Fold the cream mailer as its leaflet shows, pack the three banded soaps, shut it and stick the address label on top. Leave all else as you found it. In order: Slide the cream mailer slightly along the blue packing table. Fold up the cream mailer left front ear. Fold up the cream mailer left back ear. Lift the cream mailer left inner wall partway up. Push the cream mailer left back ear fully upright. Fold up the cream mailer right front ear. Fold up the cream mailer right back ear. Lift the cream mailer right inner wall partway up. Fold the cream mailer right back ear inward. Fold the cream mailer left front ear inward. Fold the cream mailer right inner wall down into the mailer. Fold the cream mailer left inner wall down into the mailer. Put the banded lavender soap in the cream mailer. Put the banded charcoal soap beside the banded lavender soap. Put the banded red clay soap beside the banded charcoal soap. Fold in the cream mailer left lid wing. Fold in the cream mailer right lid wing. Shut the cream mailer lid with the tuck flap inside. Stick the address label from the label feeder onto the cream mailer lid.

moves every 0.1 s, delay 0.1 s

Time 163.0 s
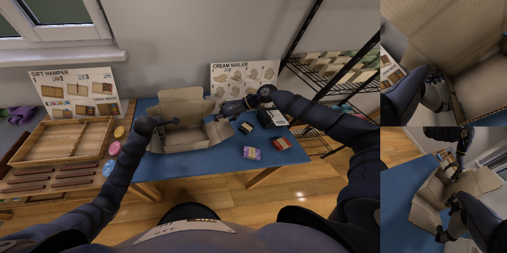C552 R548624354483597516402485485037t514511613i515582614m507543573r490541564l478539558e622572289 L465633343507600503521501402061t515492624i521417625m504415625r488415621l473413610e428629261 E495552

R549499496486498505500t501499500r500500502 Lm500500501
R541499497488499504500r500500502
R532500499490499503500
R518501500 Li501494500
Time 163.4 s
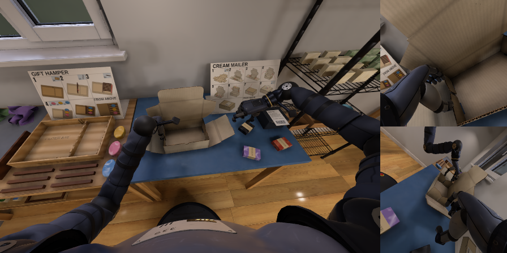C552 R566623352476597499404476487038t515510613i515583614m507543574r490541566l479539559e624571286 L465633343507600503521502402060t515491624i521417626m504415626r488415621l473413610e428629261 E495552

R505502501497500500500 Lt500506501
Li501493500
hold
Lt500506500
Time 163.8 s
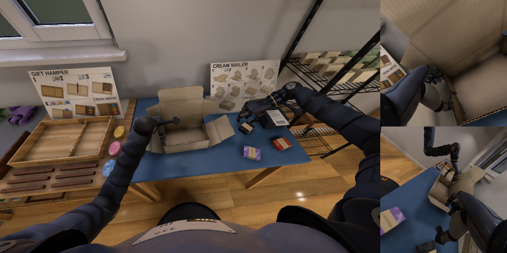C552 R568623351476597497404475487038t515510613i515583614m507543574r490541566l479539559e624571286 L465633343507600503521501402060t515491625i521416626m504415626r488415621l473413610e429628262 E495552

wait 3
R499501503
Li500494499
hold
Lt500505499
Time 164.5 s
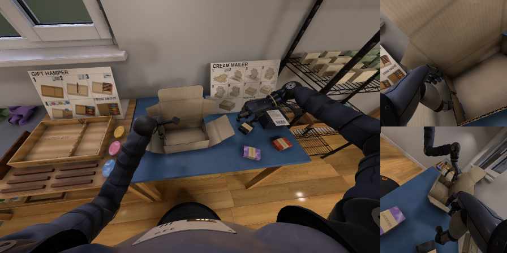C552 R568623352476597497404476487038t515510613i515583614m507543574r490541566l479539559e624571286 L465633343507600503521501402061t515491625i521414625m504415626r488415621l473413610e429628262 E495552

hold
Rt500499502i500502503m499500502
Rt501494507i501508508m499501515r500498507l501499503 Li500497501
R499501502t501487510i503516510m498519538r499505532l502497517
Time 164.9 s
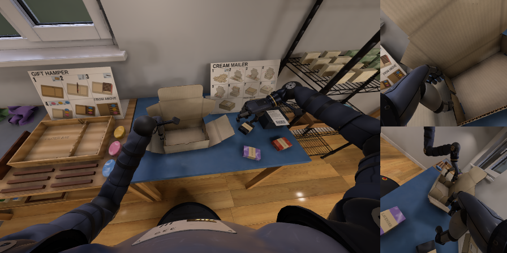C552 R568623352476597497404476487041t516509616i515586618m506543579r490540568l479539560e624571286 L465633343507600503521502402062t515491624i521414624m504415626r488415621l473413610e428629261 E495552

Rt499481508i504518507m498549547r495534552l498515542 Li500498502
Rt498484503i505514502m499558533r497557546l493548545
Rt501490500m500538514r499555523l491563526
Rt500496499m500520500r499536504l494548503
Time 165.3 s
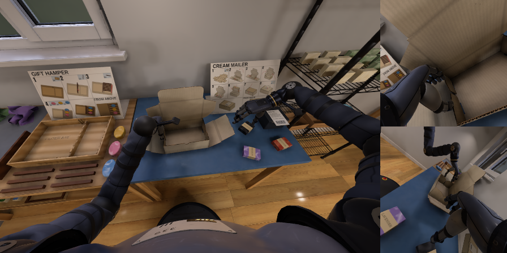C552 R568623352476597497404476487096t515489623i520606624m504597626r487589623l473579610e624571286 L465633343507600503521502402060t515491624i521417626m504415626r488415621l473413610e428629261 E495552

Rm500509500r501517499l500520495
Rt499502500i500498500m500500499r500503499l501501499
R503503503499500503500t500510502i500490502m500488500r500491499l501490504 Lt499504501i501493500
R507505504499501508500t500514501i500488501m500489500l500492503
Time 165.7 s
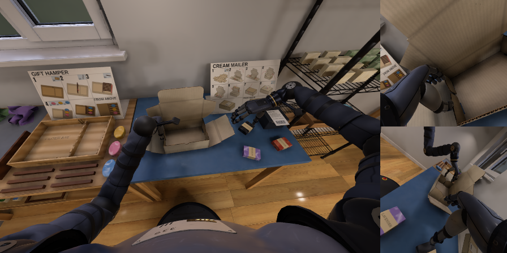C552 R568623352474597497404474487094t515491624i520600626m504599625r488600622l473595607e624572286 L465633343507600503521502402060t515491624i521417626m504415626r488415621l473413610e428629261 E495552

R509508504499502511500t500515501i501492500m500488500r500489500l500491502
R508509504499503511500t500511500i501496498m500488500r500488500l500487501 Li500493499
R507510504499503511500t500512500i500493499m500488500r500488500l500487500
R506510504499502511500t500512500i500490500m500488500r500488500l500488500
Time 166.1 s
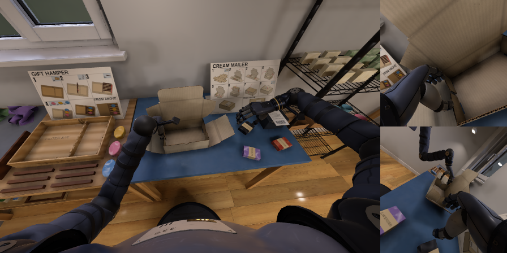C552 R571626352459591497409459491065t515507625i521590625m504584626r488585622l472579609e623576285 L465633343507600503521501402061t515491625i521414625m504415626r488415621l473413610e428629262 E495552

R505511504498502510500t500511500i500488500m500488500r500488500l500496500
R504512503498502510500t500510500i500489500m500489500r500488500l500496500 Li501496501
R503513503499502508500t500509500i500489500m500495500r500495500l500498500 Li501497501
R502515502500501506500t500503499i500497499m500498499r500496500
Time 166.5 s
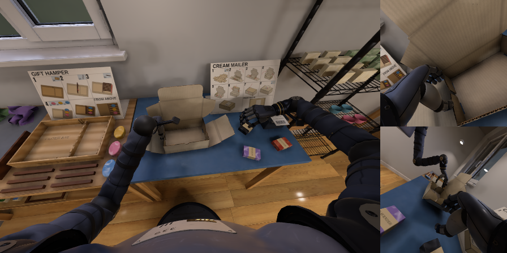C552 R573630353446584497416446494038t515520625i521576626m504571626r488572622l472573609e621581286 L465633343507600503521502402061t515491625i521414625m504415626r488415621l473413610e428629261 E495552

R498514502500500505500t500499500i500498500m500499500r500499500
R496513502499500504500t500503499i500497499e491514503 Lt500504499i500498500
R495511502499500503500t501516497i500490499m500495499e492514502
R495511502499500503500t500503500i500496500m500499500e492512502
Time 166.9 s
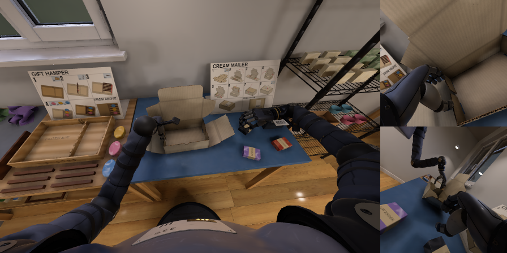C552 R572635353440580496420440495030t515525624i521570625m504569625r488571622l472573609e618586287 L465633343507600503521502402061t515491624i521415625m504415626r488415621l473413610e428629261 E495552

R495510502500500504500t500507499i500497500m500498499e493510503
R495509502500500504500t499493502i500502501m500502501e492511502
R494508501499500503500e493511501 Li500496501
R493507501e495508500
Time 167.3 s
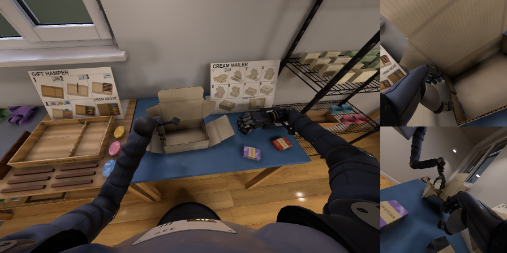C552 R570638352436577496423436495028t515526624i521569625m504569625r488571622l472573609e615591287 L465633343507600503521501402060t515491624i521417625m504415626r488415621l473413610e428629261 E495552

R493506501i500501500e497506500 Lt500503501
R493505502e498503500
R493504502e499502500 Li500495500
R493503501 Li500495500
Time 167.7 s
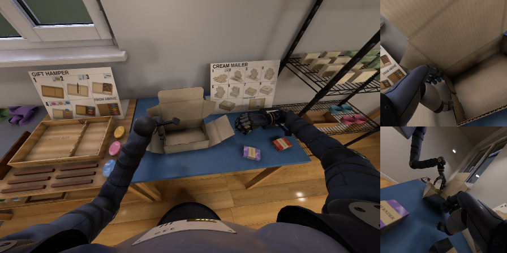C552 R567640352436577496424436495031t515524625i521570625m504569626r488571622l472573609e614593287 L465633343507600503521501402059t515491624i521417626m504415626r488415621l473413610e428629261 E495552

R494503501 Li500494500
R495502502500500500500
R496501502
R497501502
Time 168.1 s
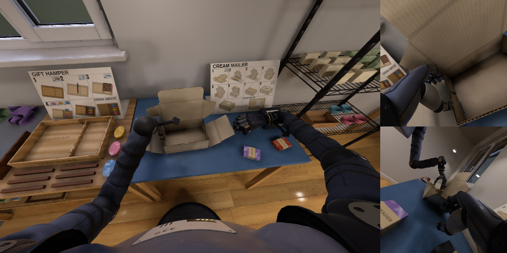C552 R565640352436577496424436495031t515524625i521570625m504569626r488571622l472573609e614593287 L465633343507600503521501402059t515491624i521416625m504415626r488415621l473413610e429629261 E495552

hold
hold
R493499501 Li501493501
R489498500 Lt499503501i501493500
R494504501500500498500
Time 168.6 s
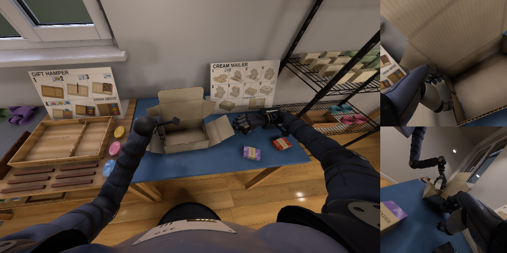C552 R563640352436576496424436495031t515524625i521570625m504569626r488571622l472573609e614593286 L465633343507600503521501402059t515491624i521417626m504415626r488415621l473413610e428629261 E495552

R501510503500500497500t500499500i500501500m500502500r500501500l500501500
R496501502 Lt499504500
R485486500499499501500t500497500i500503500m500503500r500503500l500503500
R475477498499498503500r500502500
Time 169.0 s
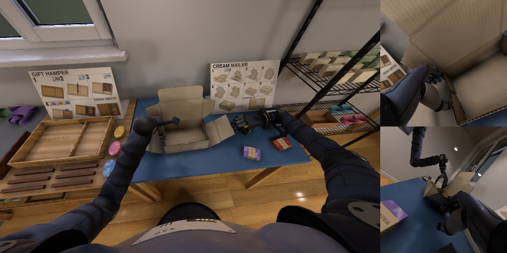C552 R561640351438578496422437495033t515523625i521571625m504571626r488572622l472573609e615593285 L465633343507600503521501402061t515491625i521414625m504415626r488415621l473413610e428629261 E495552

R469475498499498504500t500497500i500503500m500503500r500502500l500503500 Li501496500
R462478497499497505500t500497500i500502500m500504500r500502500l500503500
R456482496499497506500i500502500 Lt500504499i500497500
R454490496499497506500m500504500
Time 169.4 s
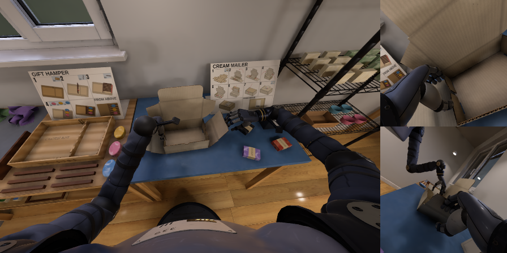C552 R547629349433574493426433492040t514520625i521574625m504574626r488575622l472577609e614594285 L465633343507600503521501402061t515491625i522414625m504415626r488415621l473413610e428629261 E495552

R455497496499497506500m500502499 Li500498501
R459504496499497506500e485513507
R464510496499498506500e483516505
R471515495500498505500e481520500
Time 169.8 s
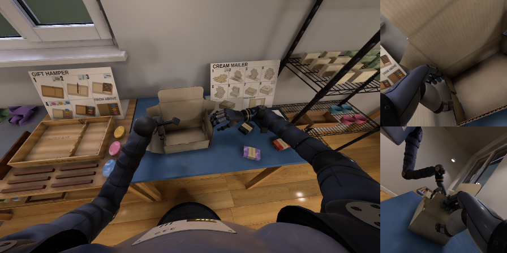C552 R529628346427568489433426490042t514519625i521575625m504577625r488575622l472578609e608599288 L465633343507600503521502402060t515491624i521416625m504415626r488415621l473413610e428629261 E495552

R476518494500498502500m500499501e484518498
R483516496501499494500 Lt500503501
R490513498502500485500 Li500495500
R493512500503500480500t501500500m500499500
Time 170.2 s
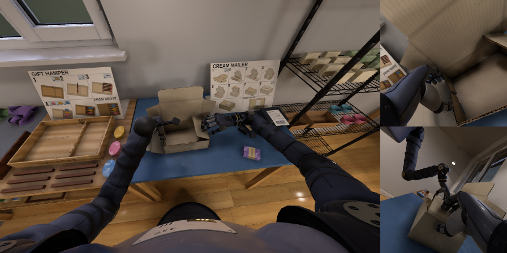C552 R521633344429570488431428488042t514518625i521575625m504576625r488575622l472578609e605602288 L465633343507600503521502402060t515491624i521416626m504415626r488415621l473413610e428629261 E495552

R493514500503500479500m500498500l500499500
R493515501503500479500t501501500i500499500m500497500
R494516501503500479500t501504499i500498500m500499500r500495500l500496500
R495518501502500479500t501509499i500496500m500498500l500495500
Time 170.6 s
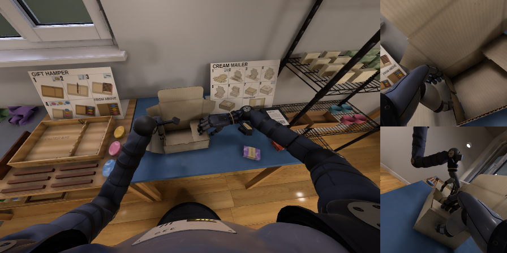C552 R519638344452588492414452485043t515518625i521575625m504576625r488575622l472577609e606597292 L465633343507600503521501402060t515491624i521415625m504415626r488415621l473413610e428629262 E495552

R496517501502500479500
R497516501503500480500i500496499r500499500e496486515
R497516501503500480500t500506499r500499500e495486515 Lt500503500
R498514502503500481500t500508499i500496499m500498500r500498499l500499500e493488515
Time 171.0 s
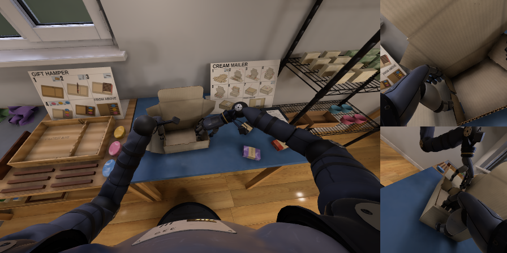C552 R519644343479598497404479483037t515522624i521572625m504574625r488571622l472572609e605591298 L465633343507600502521501402061t515491624i521415625m504415626r488415621l473413610e428629262 E495552

R499511502502500482500t500508499i500496500l500498500
R500508502502500485500t500509499i500495500m500498500
R501505502502500489500t500509498i500494499m500497499l500498500 Lt500502501
R503503503501500494500t501510498i500494499m500496499l500498500 Li500497501
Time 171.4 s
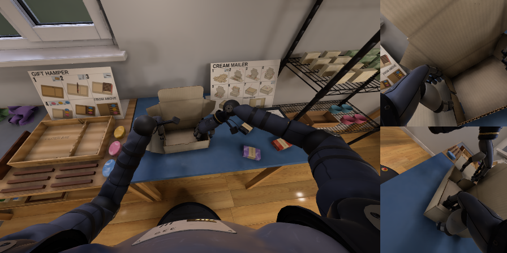C552 R520647343503600501402503483029t515526624i521569625m504572625r488570621l472571609e602588302 L465633343507600503521501402061t515491624i521415625m504415626r488415621l473413610e429629262 E495552

R503502503t501510498i500493499l501497500
R503500503499500502500t501509498m500497500 Lt500502500
R503499503498500505500t500509498i499492498m500497500r500499500l500497500 Li501496500
R503499503498500507500t501509498i499492498m500496500
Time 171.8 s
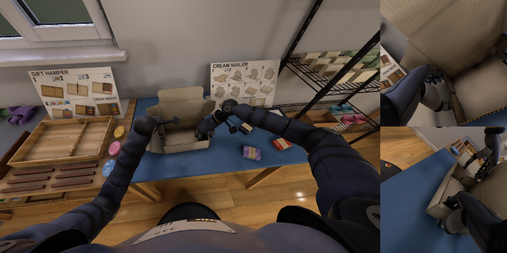C552 R522647344504600501402504483019t515533623i521565625m504568624r488570621l473568609e603588301 L465633343507600503521501402060t515491625i521416626m504415626r488415621l473413610e429628262 E495552

R503499503499500507500t501510498i499492498l500498500
R503499503499500506500t501510497i500492498m500497499r500499500l500498500 Lt500501500
R502499503499500505500t501511496i500492498m500496499l500497500
Rt501511496i500492498r500499500l500497500 Li500496500
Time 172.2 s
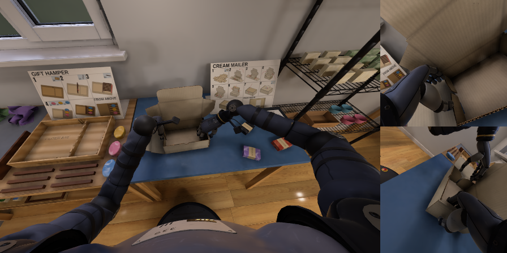C552 R523646344496600499402496483010t516538622i520560624m504564624r488569621l472565609e605588299 L465633343507600503521501402061t515491624i521416626m504415626r488415621l473413610e429628262 E495552

Ri500492498m500497500r500499500 Lt500501500
Rt501511496i500491497m500497500r500498500l500498500
Rt501513495i499490496
Rt501515495i499488496m500496499l500498500 Li501496500
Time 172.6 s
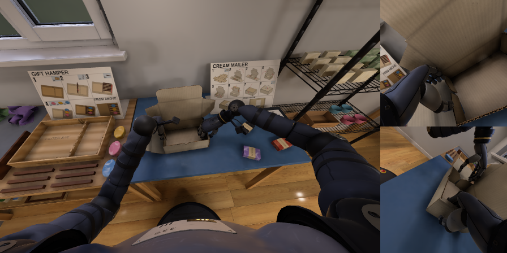C552 R523646344493600499402493483005t516539622i521559624m504560624r488566621l472562609e605589299 L465633343507600503521501402061t515491624i521416625m504415626r488415621l473413610e429629262 E495552

Rt501516494r500498500
R499501502498500500500t501517493i500487495m500496498 Lt500500501
R498504503492500498500t501515494i500489496l501498500
R497508504486499496500t501512496i500491497m500496499r500499500
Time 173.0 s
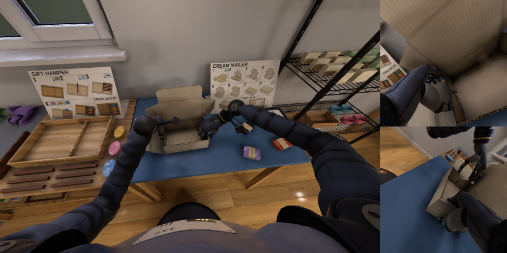C552 R523647344494600494402493483005t515540622i521558624m504560623r488565621l472561609e604589300 L465633343507600502521501402060t515491624i521415625m504415626r488415621l473413610e428628262 E495552

R497509505482498496500t500509497i499492498m500498500
R497508505481499496500t500508497 Li500497500
R498509504483499496500t499507498i499493498l500499500
R498510504485499497500t499506498i500494498m501500500
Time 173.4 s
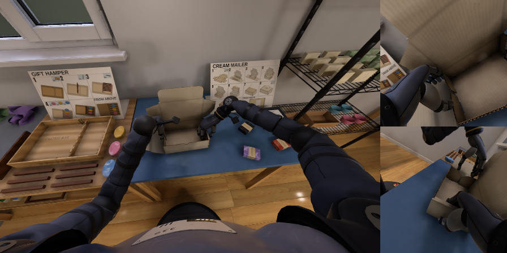C552 R523648344500595470402495483005t515538623i520558625m504559624r488564621l473559609e593590307 L465633343507600502521500402060t515490625i521415625m504415626r488415621l473413610e429628262 E495552

R499511504488499498500i500495498
R500513503491500498500t499506498i500497498 Lt500501500
R501515502t501509497i500498499 Li500499501
R501518502494501498500
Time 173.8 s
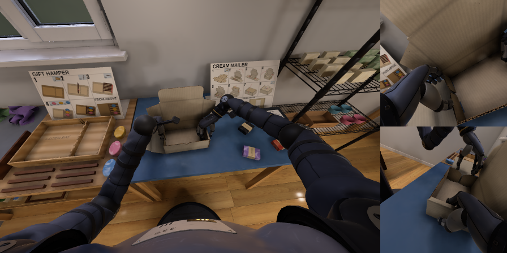C551 R522649345502593462402494482008t516535623i521556624m505559624r488564621l472558609e588591310 L465633343507600502521500402060t515489624i521413625m504415626r488415621l473413610e429629263 E495552

Ri500499500m499501500 Lt500503500i499500501
Li499500500
Li499501500
Li500501500
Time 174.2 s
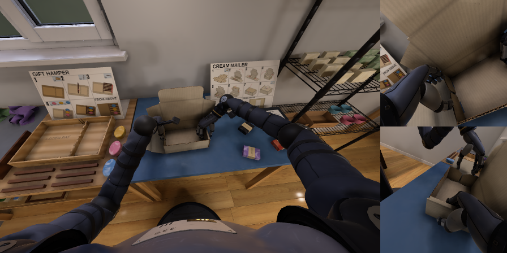C551 R522649346502593463402495481008t518535624i521557624m504560624r488564621l472558609e588591310 L465633343507600503521501402060t515489624i520414625m504415626r488415621l473413610e429629263 E495552

Lt499504500
Rt498508498i500499500m500500501r500501501 Li500502500
R502518500t498507498i500500501m500501501
R502519500t498506499
R503520500t498506499i500501500 Lt499503501i501502501
R503521500 Li501503501
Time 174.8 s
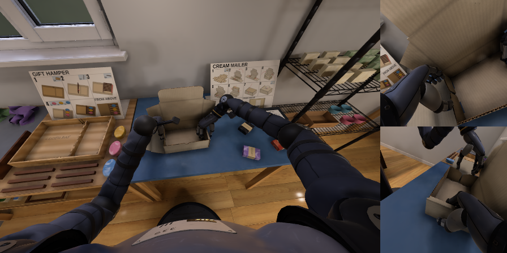C551 R522649346501593463402494481010t517534624i521557625m504560625r488563621l472558609e588591310 L465633344507600503521501402060t515490624i521414625m504415626r488415621l473413610e429629263 E495552

Rt498506498
hold
Lt500504501i500504500
Rt498506498
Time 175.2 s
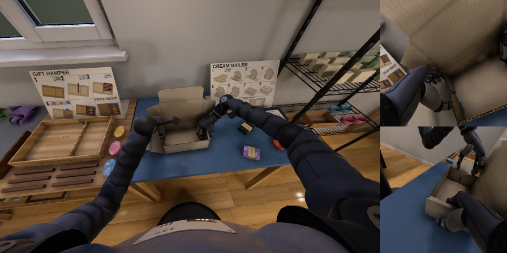C551 R522649346501593464402494481011t517533624i521558624m504561625r489563620l472558609e588591310 L465633344507600502521501402060t515489625i522414626m504415626r488415621l473413610e429629263 E495552

R503519500494502498500t498505499i500501500m500501500e495503500 Lt500505500i499504499
R502516499500502497500t498502499i500503500m500503500r499503501l500504500e505500497
R501513498505502497500t498497500i500507501m500505501r499505501l501507500
R500509497508502497500t498494500i500508501m500506501r499505502l500510500 Lt499504500i500504500
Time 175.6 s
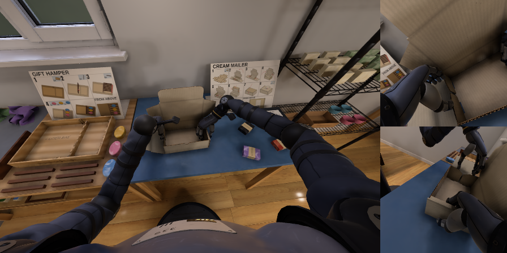C552 R521650345502596470402496482015t516532624i521561625m504561624r489563619l472562609e591590308 L465633343507600502521500402061t515491624i521416625m504415626r488415621l473413610e429628262 E495552

R499505497510501497500t499494500m500507502
R498501497512501497500m500507502r498506502l500505500 Li500503501
R497498497513500498500m500507502r498506502
R497496497514500499500i500501500m500506502r499503501 Lt500502500i500502501
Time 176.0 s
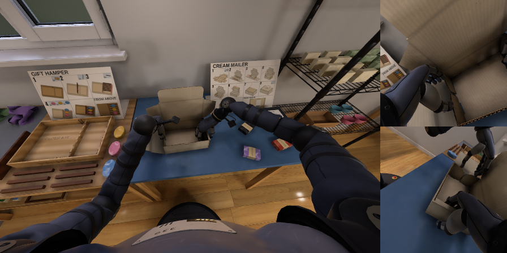C552 R521649344505599489402503482027t515526624i521567625m504568625r487569622l472569609e598588304 L465633343507600502521501402061t515493624i521417625m504415626r488415621l473413610e429628262 E495552

R497496499513500499500t500506500i500495500m500496500r500495500l500495500 Lt500501500i500501501
R499498500507500498500t500505500
R501500502502500498500t500502500i500495500m500493499r501494499l500494500
R501500502t500499500i500495500m500494500r500494500l500494500 Lt500500501
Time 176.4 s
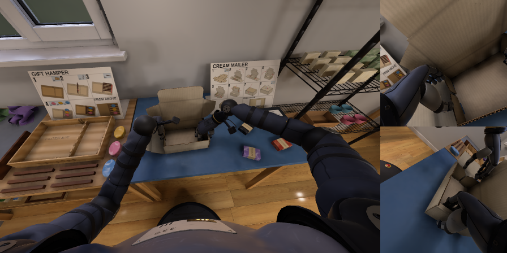C552 R521648343507600501402507483020t515529624i521562625m504564625r487564622l472565609e602587303 L465633343507600503521501402061t515492624i521417626m504415626r488415621l473413610e429628262 E495552

R502500502500500501500t500498500i500495500m500495500r500495500l500494500 Li500500501
R503499502499500503500i500494500m500495500r500495500l500494500
R503499502498500506500i500494500m500494500r500494500l500494500
R503499503498500507500i500494500m500495500r500495500l501494500 Lt501500500
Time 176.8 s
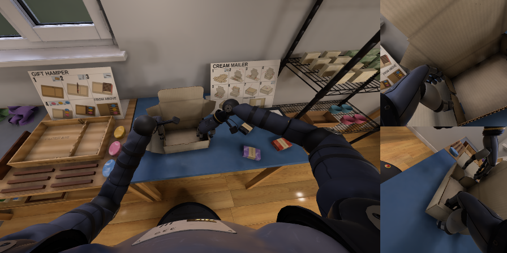C552 R522647344502600500401502483015t515527624i521556626m504558626r487557622l472557610e603587301 L465633343507600503521501402060t515492625i521417626m504415626r488415621l473413610e429628262 E495552

R504499503499500507500m500495500r500495500 Li500499500
R503499503499500506500t500503500i500497499r500499500l501497500
R503500503499500504500t501512497i499492497m500497498r501497499l501498499 Lt500499500i501499499
R503501503t502523493i499487494m501494496r501496498l501497499
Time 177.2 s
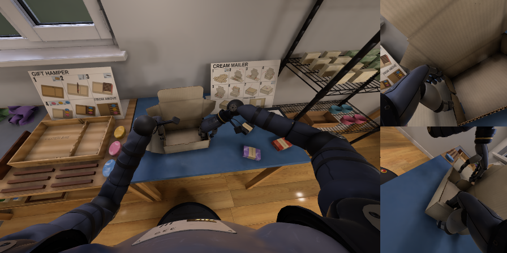C552 R522646344493600499402493482010t515530624i521554626m504555626r487555622l472555610e605589299 L465633343507600503521501402060t515491624i521416626m504415626r488415621l473413610e429629262 E495552

Rt504531487i498481491m501492495r501494498l501496499
R503501503i498481491m501491496
Rt503528488i497480491m500490496 Lt500499500i500499500
Rr501495498l500496498
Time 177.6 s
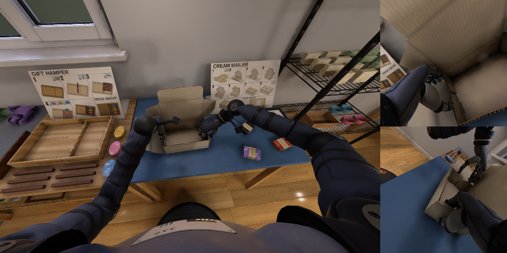C552 R522646344493600499402493482004t516535623i524553626m505554625r488554622l473554610e606589299 L465633343508600502521500402061t515492624i521416625m504415626r488415621l473413610e429628262 E495552

Rt502528487i495480491 Li500499501
R503503503497501499500t502524490i497482492m501492496l501496499
R502507505491501497500t502519492i499485493m501493496
R501510506485500495500t502516495i497486495m501494497r500496498l502497499e481500515 Lt500498501i500499501
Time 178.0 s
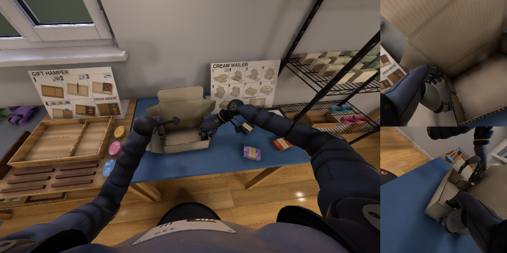C552 R522646344494600494402493482004t516534623i526553626m504553625r488553622l473553610e603589301 L465633343507600502521501402061t515491624i521416625m504415626r488415621l473413610e429629262 E495552

R502511506481500495500t500514495i494488495m500496498r500498499l500497499e476500518
R502512506481500496500t500513496i496489496m500497499
R502513506482500496500t500512497i499490496l499499500
R503514505485500496500t500511497i500491496m500497499
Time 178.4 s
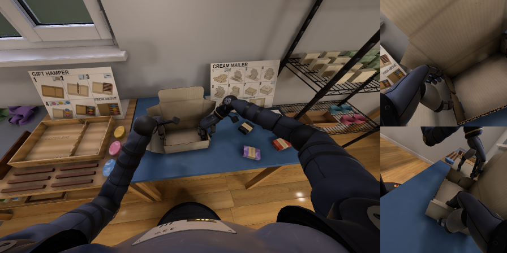C551 R522648345499595469402494483004t516534623i520553626m504553625r488553621l473553610e593589308 L465633343507600502521501402060t515490625i521415626m504415626r488415621l473413610e429629262 E495552

R503515504488500497500t499510497r500499500l500498499 Li499501500
R503515503492500498500m500497499 Lt499500500
R503516502495500498500t500510497i500492497
R504518502r500499499
